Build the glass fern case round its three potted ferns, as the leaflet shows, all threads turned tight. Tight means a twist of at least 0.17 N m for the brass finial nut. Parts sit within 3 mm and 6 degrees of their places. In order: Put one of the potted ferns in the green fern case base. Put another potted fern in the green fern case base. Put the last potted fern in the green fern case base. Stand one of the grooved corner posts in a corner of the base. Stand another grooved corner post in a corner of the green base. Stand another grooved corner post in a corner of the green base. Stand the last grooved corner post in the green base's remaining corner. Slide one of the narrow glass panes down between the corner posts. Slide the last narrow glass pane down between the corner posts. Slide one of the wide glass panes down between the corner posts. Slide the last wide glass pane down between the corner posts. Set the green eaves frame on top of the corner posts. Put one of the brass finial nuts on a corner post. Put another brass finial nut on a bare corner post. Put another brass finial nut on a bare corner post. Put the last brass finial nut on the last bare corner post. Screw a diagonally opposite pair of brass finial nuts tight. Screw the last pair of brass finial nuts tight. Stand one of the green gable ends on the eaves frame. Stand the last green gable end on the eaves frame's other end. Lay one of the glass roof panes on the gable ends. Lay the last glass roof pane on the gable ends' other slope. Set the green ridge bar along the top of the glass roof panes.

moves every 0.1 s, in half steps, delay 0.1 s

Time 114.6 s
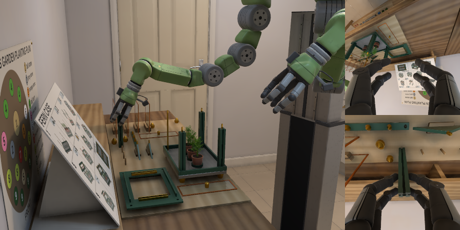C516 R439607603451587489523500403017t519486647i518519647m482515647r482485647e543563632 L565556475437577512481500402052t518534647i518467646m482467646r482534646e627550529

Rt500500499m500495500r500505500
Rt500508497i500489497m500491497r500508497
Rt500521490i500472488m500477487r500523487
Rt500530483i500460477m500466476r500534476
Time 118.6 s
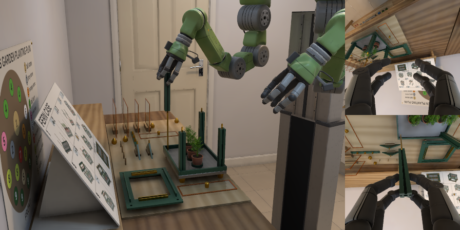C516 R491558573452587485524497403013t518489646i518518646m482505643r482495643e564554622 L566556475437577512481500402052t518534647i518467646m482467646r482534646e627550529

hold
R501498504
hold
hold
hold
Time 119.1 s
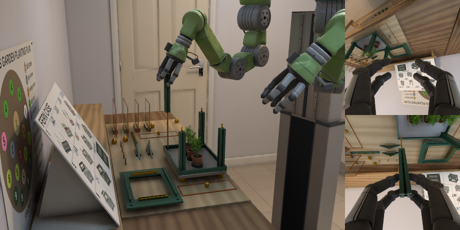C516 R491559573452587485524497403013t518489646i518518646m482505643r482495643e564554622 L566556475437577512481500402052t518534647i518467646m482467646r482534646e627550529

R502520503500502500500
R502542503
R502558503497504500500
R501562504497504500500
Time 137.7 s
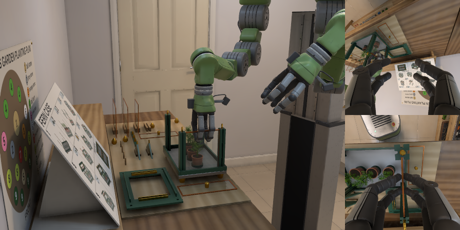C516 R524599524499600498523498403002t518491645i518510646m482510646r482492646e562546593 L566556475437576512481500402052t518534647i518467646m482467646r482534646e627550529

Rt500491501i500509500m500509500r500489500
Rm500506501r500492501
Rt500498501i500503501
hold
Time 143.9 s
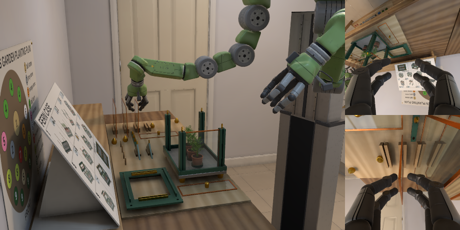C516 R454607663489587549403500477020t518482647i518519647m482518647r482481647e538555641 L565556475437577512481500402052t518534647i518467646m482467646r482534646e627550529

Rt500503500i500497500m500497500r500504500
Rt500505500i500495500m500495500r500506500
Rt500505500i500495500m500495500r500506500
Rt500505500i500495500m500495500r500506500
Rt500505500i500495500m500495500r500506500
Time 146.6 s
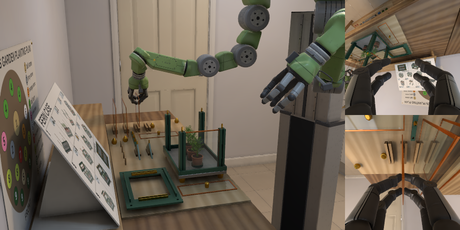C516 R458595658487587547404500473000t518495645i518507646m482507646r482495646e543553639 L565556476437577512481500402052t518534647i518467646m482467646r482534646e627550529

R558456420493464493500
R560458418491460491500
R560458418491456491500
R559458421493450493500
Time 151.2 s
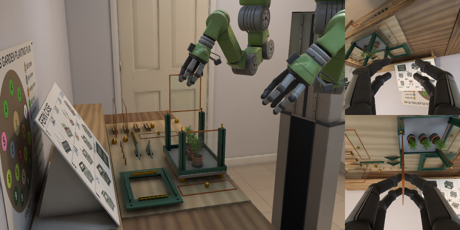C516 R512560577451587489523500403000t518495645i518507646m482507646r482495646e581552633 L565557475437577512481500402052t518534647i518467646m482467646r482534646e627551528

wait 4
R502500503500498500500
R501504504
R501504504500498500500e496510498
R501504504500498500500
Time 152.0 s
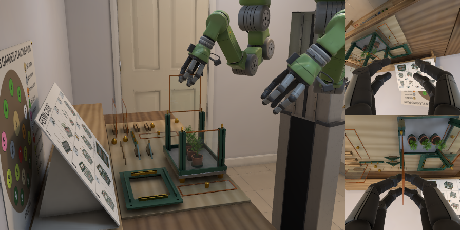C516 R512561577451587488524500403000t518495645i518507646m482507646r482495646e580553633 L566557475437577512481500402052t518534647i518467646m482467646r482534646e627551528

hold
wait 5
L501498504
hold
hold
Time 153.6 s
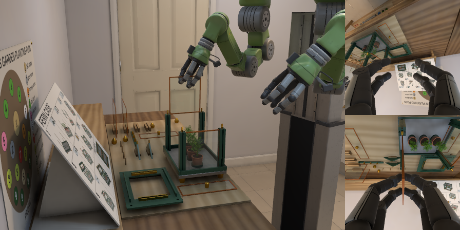C516 R512562577452587488525500403000t518495645i518507646m482507646r482495646e581554633 L565557475437577512481500402052t518534647i518467646m482467646r482534646e627551528

hold
hold
hold
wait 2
R500522503
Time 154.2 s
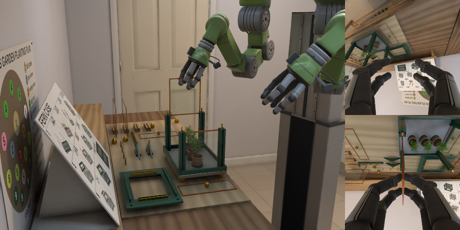C516 R512563577452587488525500403000t518495645i518507646m482507646r482495646e581555634 L565557475437577512481500402052t518534647i518467646m482467646r482534646e627551528

R500546503
R502562503
R502566503
R502568503
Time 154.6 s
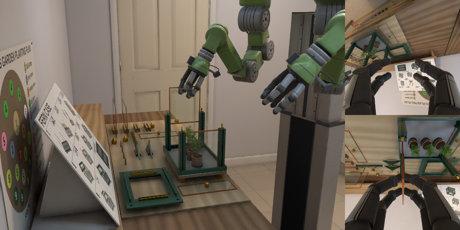C516 R512574577452587488525501403000t518495645i518507646m482507646r482495646e582560635 L565557475437577512481500402052t518534647i518467646m482467646r482534646e627551528

R502568503
R502568503
R502566503
R501558504
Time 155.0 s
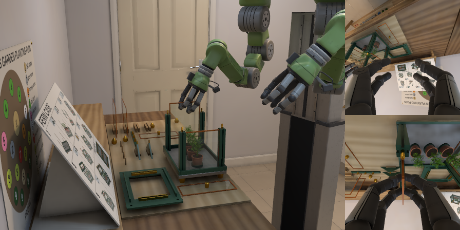C516 R512591577452587488525501403000t518495645i518507646m482507646r482495646e586569640 L565557475437577512481500402052t518534647i518467646m482467646r482534646e627551528

R501546504
R501532502
R501520502
R502508503
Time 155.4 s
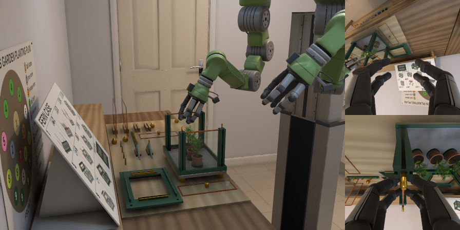C516 R512599577452587488525500403000t518495645i518507646m482506646r482495646e587571641 L565557475437577512481500402052t518534647i518467646m482467646r482534646e627551528

R502500503
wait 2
Rt500514493i500477487m500476486r500523487
Rt500499500i500499500m500499500r500501500
Ri500501500m500501500r500499500
Rt500499500i500501500m500501500r500499500
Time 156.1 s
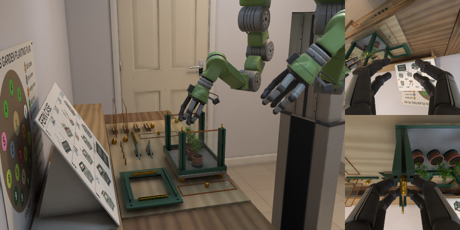C516 R512599577452587488525500403000t518493646i518508646m482508647r482493647e587572642 L565557475437576512481500402052t518534647i518467646m482467646r482534646e627551528

Rt500499499i500501499m500501499r500499499
Rt500498499i500502499m500502499r500498499
Rt500493500i500506500m500506500r500493500
Ri500506501r500493500
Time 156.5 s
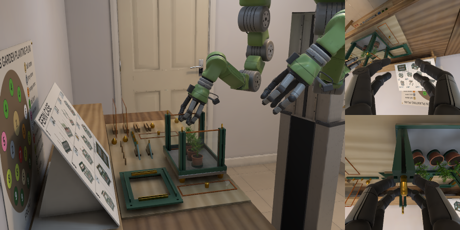C516 R512599577452587488525500403006t518490645i518512646m482511646r482490646e587572642 L565557475437577512481500402052t518534647i518467646m482467646r482534646e627551528

Rt500496501i500503501r500495500
hold
hold
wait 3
R500488503
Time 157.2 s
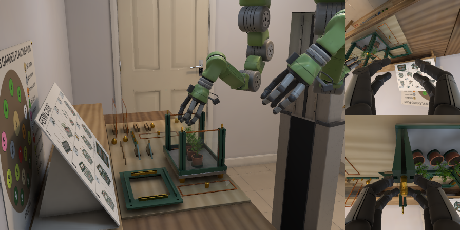C516 R512599577452587488525500403013t518486646i518515647m482515647r482485646e587572642 L565557475437577512481500402052t518534647i518467646m482467646r482534646e627551528

R501464502
R501440502
R502426503e481484477 Le500498500
R501428504
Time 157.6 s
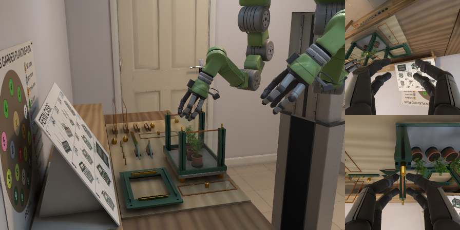C516 R512590577452587488525500403013t518486646i518515647m482515647r482485646e585569639 L565557475437576512481500402052t518534647i518467646m482467646r482534646e627551528

R501442502
R501464502
R500484503
hold
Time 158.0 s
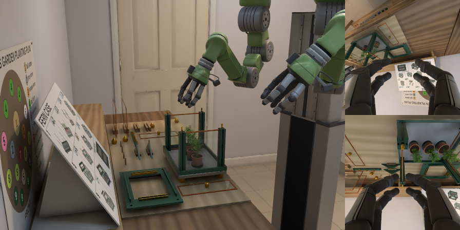C516 R512580577452587488525500403013t518486646i518515647m482515647r482485646e583566636 L565557475437576512481500402052t518534647i518467646m482467646r482534646e627551528

hold
hold
B500496500
B499485500
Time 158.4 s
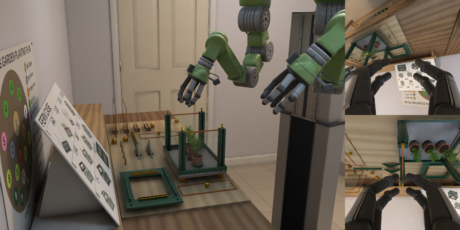C516 R512580577452587488525501403013t518486646i518515647m482515647r482485646e583566637 L565557475437576512481500402052t518534647i518467646m482467646r482534646e627551529

B499470499
B498457498
B498450498
B497449498
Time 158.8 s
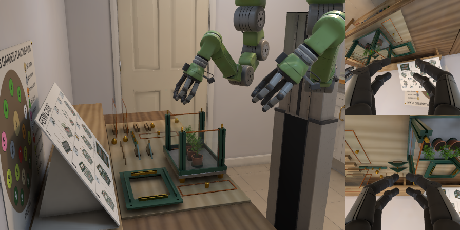C516 R504580593452587488525501403013t518486646i518515647m482515647r482485646e576566652 L557557491437576513480500402052t518534647i518467646m482467646r482534646e619551545

B498455498
B498466499
B499481500
hold
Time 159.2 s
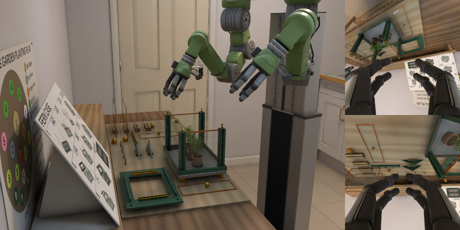C516 R496580610452587487525499403013t518486646i518515647m482515647r482485646e569566666 L549556507437577512480499402052t518534647i518467646m482467646r482534646e612551558

hold
hold
hold
hold
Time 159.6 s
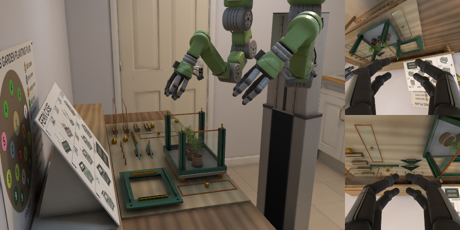C516 R498580606451587488525501403013t518486646i518515647m482515647r482485646e569566665 L551557503437576513480500402052t518534647i518467646m482467646r482534646e613551557

hold
hold
hold
hold
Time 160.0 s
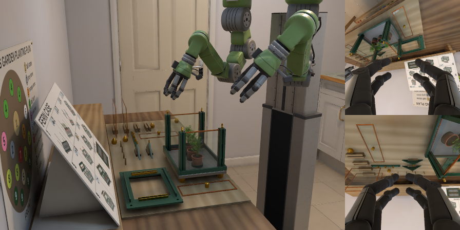C516 R497580608452587488525500403013t518486646i518515647m482515647r482485646e569566666 L550556506437577512480499402052t518534647i518467646m482467646r482534646e613551558

hold
hold
hold
hold
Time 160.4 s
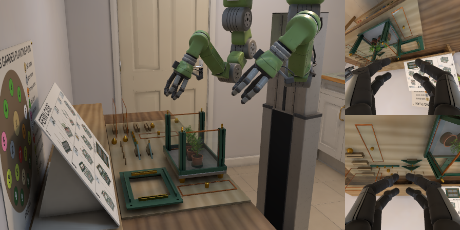C516 R497580607452587488525501403013t518486646i518515647m482515647r482485646e569566666 L551557504437576513480500402052t518534647i518467646m482467646r482534646e613551557

hold
hold
hold
R486502518503492498500t500496500i500503500m500503500r500497500
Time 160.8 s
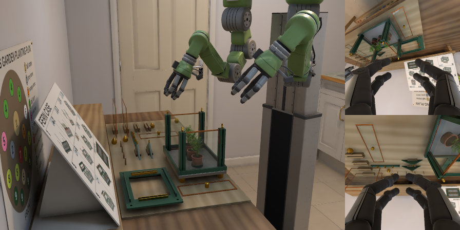C516 R497580607452587488525500403013t518486646i518515647m482515647r482485646e569566666 L550557505437577513480500402052t518534647i518467646m482467646r482534646e613551558

R465506534507484495500
R448510551510472493500i500503500
R436512565514460492500
R429512570516452491500
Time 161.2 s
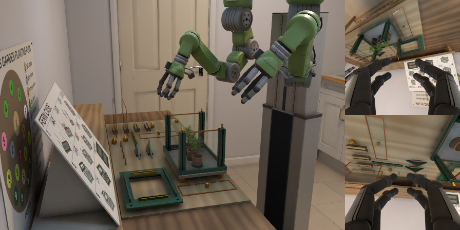C516 R487582617459590486544506410020t518482646i518518647m482518647r482482646e565565667 L550557505437576513480500402052t518534647i518467646m482467646r482534646e613551558

R433512567516446488500
R435510563515444490500
R438510561513444491500
R441510559511442492500
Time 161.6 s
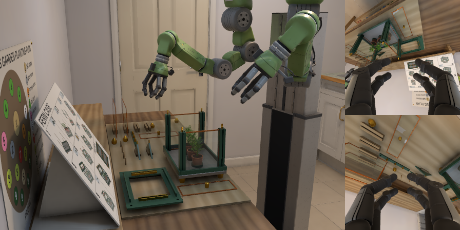C516 R473585630474595481577509437020t518482646i518518647m482518647r482482646e554559667 L550557505437576513480500402052t518534647i518467646m482467646r482534646e613551558

R441510559509442491500
R440510560507442493500
R438510561504442495500
R436512562501442494500
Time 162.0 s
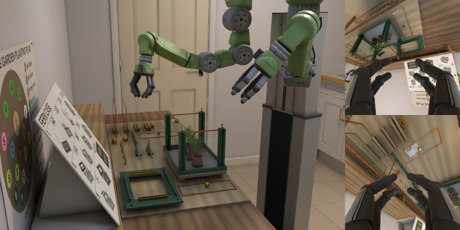C516 R460588643490597478597505476020t518482646i518518647m482518647r482482646e538551669 L550557505437576513480500402052t518534647i518467646m482467646r482534646e613551558

R435514563501442494500
R435512561499450496500
R442510556499460498500
R453510548498470501500
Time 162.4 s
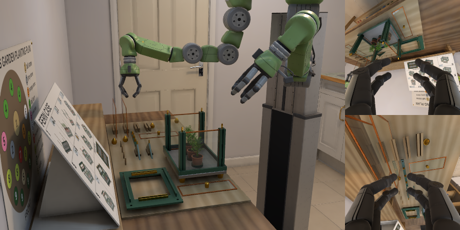C516 R446591656504597475599500514020t518482646i518518647m482518647r482482646e520540674 L550557505437577513480500402052t518534647i518467646m482467646r482534646e613551558

R465510537498480501500
R479514522
R493516510501498502500
R500510503
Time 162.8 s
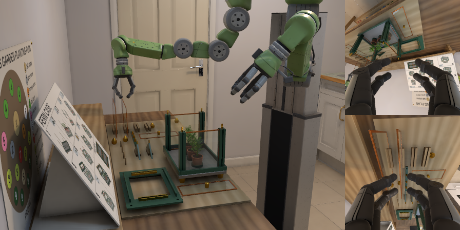C516 R440594661507596474597499523020t518482646i518518647m482518647r482482646e514537676 L550557505437577512480500402052t518534647i518467646m482467646r482534646e613551558

R500502500
hold
hold
hold
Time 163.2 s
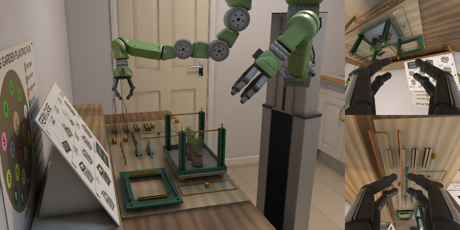C516 R440594661506597475597500523020t518482646i518518647m482518647r482482646e514537677 L550557505437577513480500402052t518534647i518467646m482467646r482534646e613551558

R502518499
R499536498
R499544498
R500542500
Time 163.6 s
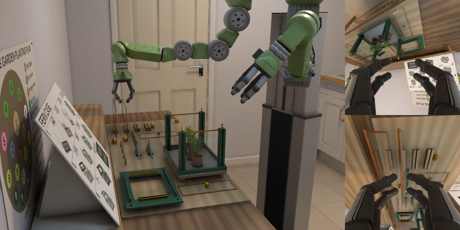C516 R439600661506597475597500523020t518482646i518518647m482518647r482482646e513539676 L550557505437577513480500402052t518534647i518467646m482467646r482534646e613551558

R503536500
R503524500500500503500
hold
R504502502
